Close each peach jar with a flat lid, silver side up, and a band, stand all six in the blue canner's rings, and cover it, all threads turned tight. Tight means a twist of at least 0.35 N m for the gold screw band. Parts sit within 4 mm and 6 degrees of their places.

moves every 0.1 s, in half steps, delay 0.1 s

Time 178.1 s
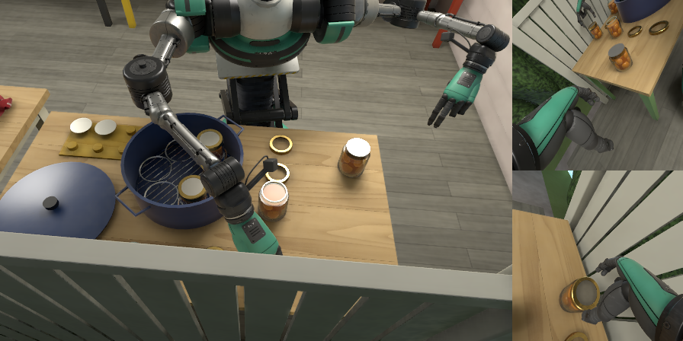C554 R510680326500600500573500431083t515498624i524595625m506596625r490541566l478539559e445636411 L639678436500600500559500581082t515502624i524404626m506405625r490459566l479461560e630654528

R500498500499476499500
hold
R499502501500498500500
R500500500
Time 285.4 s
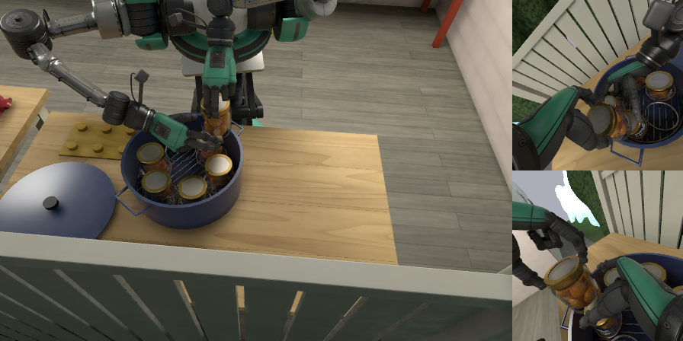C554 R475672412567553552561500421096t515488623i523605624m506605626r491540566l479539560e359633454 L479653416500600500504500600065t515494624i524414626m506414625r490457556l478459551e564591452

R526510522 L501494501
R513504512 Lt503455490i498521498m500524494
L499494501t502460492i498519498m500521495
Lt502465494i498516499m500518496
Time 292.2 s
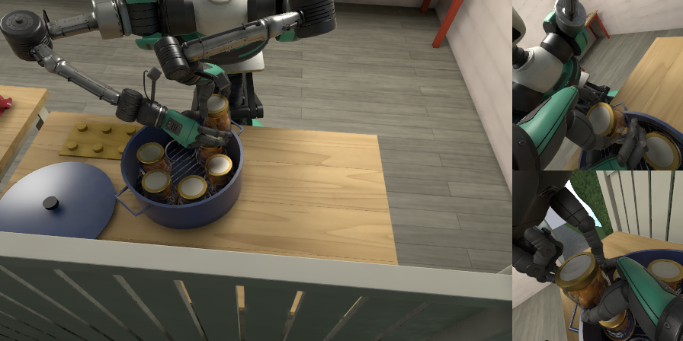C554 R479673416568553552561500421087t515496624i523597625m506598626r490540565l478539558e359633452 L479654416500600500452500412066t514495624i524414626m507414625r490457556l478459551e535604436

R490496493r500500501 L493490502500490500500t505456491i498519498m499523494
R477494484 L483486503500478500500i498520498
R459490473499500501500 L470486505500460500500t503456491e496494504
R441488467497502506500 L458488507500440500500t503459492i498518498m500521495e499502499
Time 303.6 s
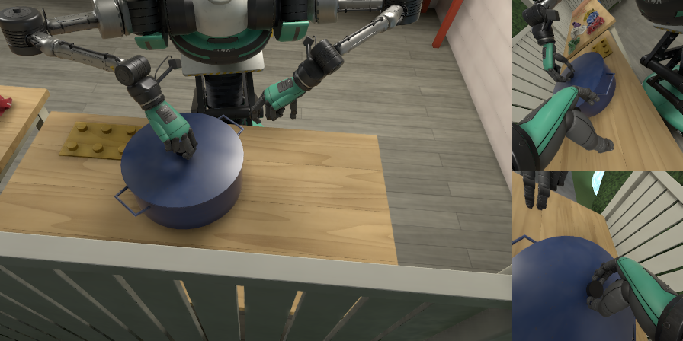C554 R458675398499600499576500435031t516522624i525568625m506569625r490543556l478542551e362627449 L519672424500600500599500511083t515502624i524404626m506404625r490460566l479461560e603621482

R499500501t500495500i500506500m500506500r500499501l500499501
Rt500489500i500511500m500511500r500499502l500500503
Ri499511500m500511500r500498506l500499504
Rt499494500m500507500r500499504l501497504
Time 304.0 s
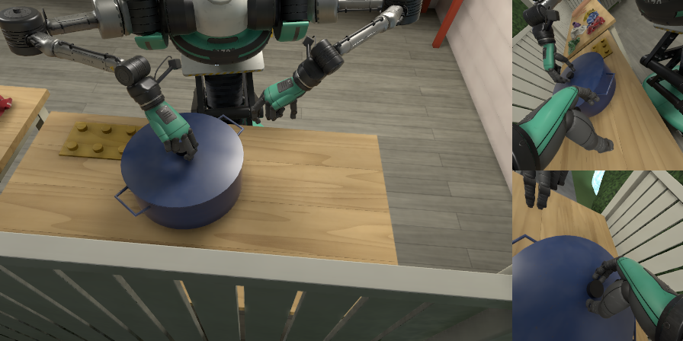C554 R458676398499600499576500435050t516514624i524578626m506579625r490542558l478541554e362627449 L519672424500600500599500511083t515502624i524404626m506404625r490460566l479461560e603621482

Rr500499507l501498505
Rr500499505
hold
Rl500500502
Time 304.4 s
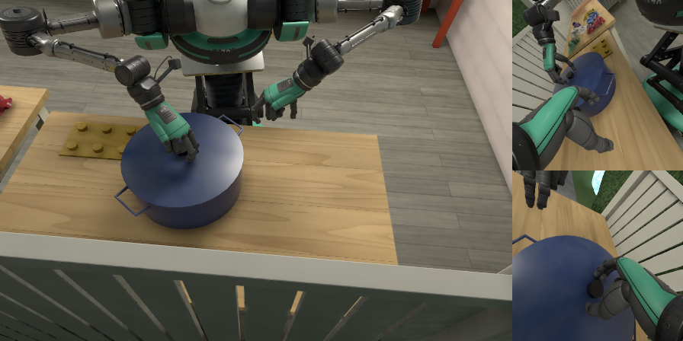C554 R458676398499600499576500435054t515512624i524581625m506581625r490540565l479539559e362627449 L519672424500600500599500511083t515502624i524404626m506404625r490460566l479461560e603621482

Rr500500501
hold
R500498500
hold
R500496500 L501498499
R500486500 L503492494
R497474497 L505482486
R483456489 L515464473
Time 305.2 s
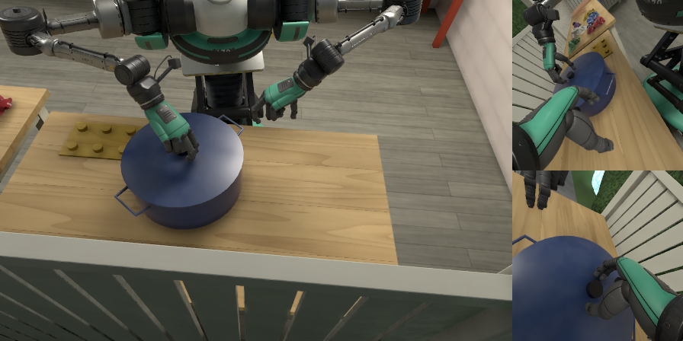C554 R458674397499600499576500435054t515512624i524581625m506581625r490540566l479539560e362626449 L519671423500600500599500512083t515502624i524404626m506404625r490460566l479461560e603621481

R467444480 L528448464
R443436474501500499500 L543434466
R423436477 L554430477
R411440499501500499500 L559436495
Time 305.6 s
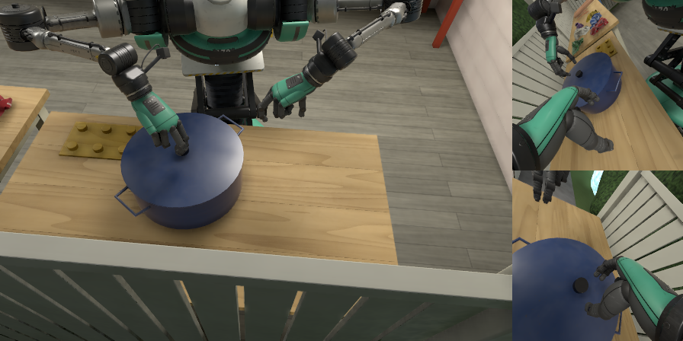C554 R450663393499600499576500435054t515512624i524581625m506581625r490540566l479539560e359627454 L526660416500600500599500512083t515502624i524404626m506404625r490460566l479461560e602619481

R410446526 L556448511
R425456548 L542466517e507500528
R445466558 L527480515
R466480551503500500500 L513492509
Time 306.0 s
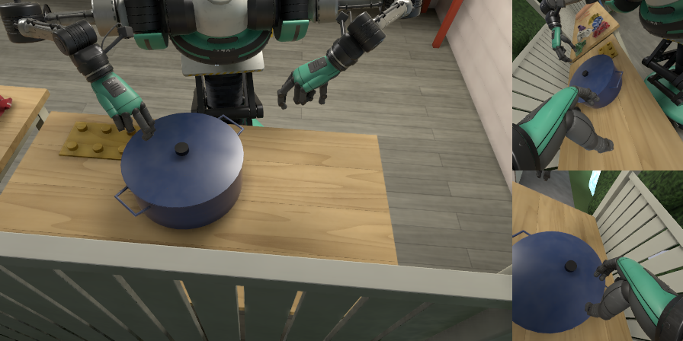C554 R433652399500600499576500435054t515512624i524581625m506581625r490540566l479539560e353632468 L536651418500600499599500512083t515502624i524404626m506404625r490460566l479461560e604620487

R481492535
R492498517
hold
hold
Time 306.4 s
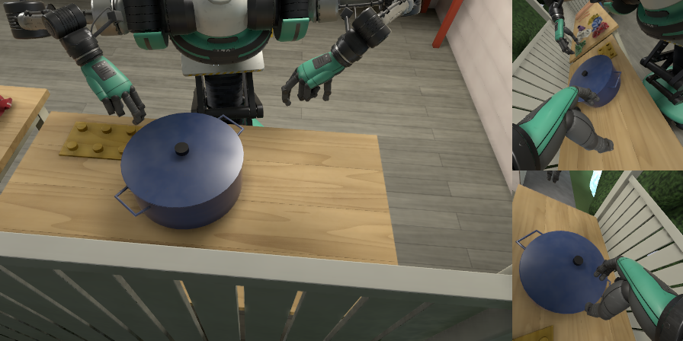C554 R429650405500600500576500435054t515512624i524581625m506581625r490540566l479539560e352634472 L537651419500600500599500512083t515502624i524404626m506404625r490460566l479461560e604620487

hold
hold
hold
hold
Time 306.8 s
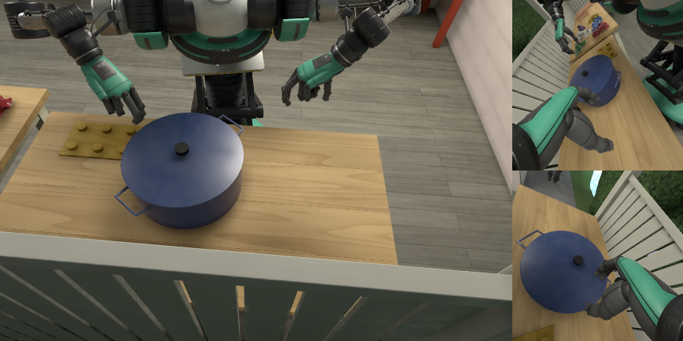C554 R429650405500600500576500435054t515512624i524581625m506581625r490540566l479539560e352633472 L537651419500600500599500512083t515502624i524404626m506404625r490460566l479461560e604620487

hold
hold
hold
hold
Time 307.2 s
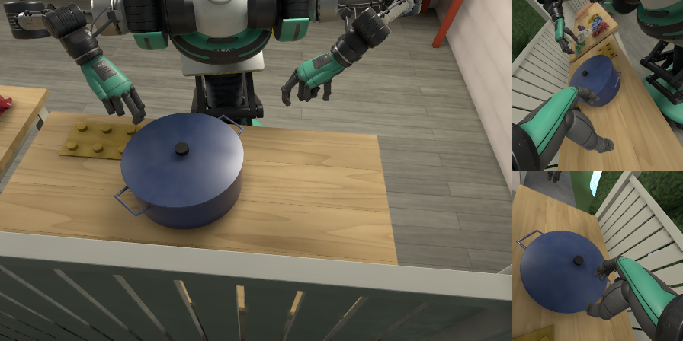C554 R429650405500600500576500435054t515512624i524581625m506581625r490540566l479539560e352633472 L537651419500600500599500512083t515502624i524404626m506404625r490460566l479461560e604620487

done
